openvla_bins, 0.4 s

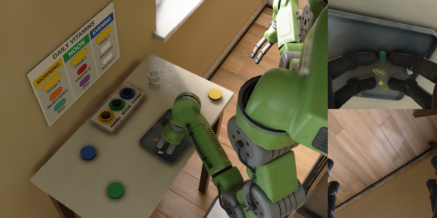R 451 -233 1616, 0 60 80, -93 30 -23, 126, tips 18 -74 147, 18 74 147, -18 74 147, -18 -74 147. L 13 121 1326, -21 49 84, -46 71 -53, 15, tips 18 16 131, 18 -15 131, -18 -15 131, -18 15 131. Base. Camera 1144, 0 -60 -80

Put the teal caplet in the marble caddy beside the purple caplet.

128 128 128 128 128 128 255 128 128 128 128 128 128 128 128 128 128 128 128 128 130 131 128 128 128 31 128 128 128 128 128 128 128 128 128 128 128 128 128 128 128
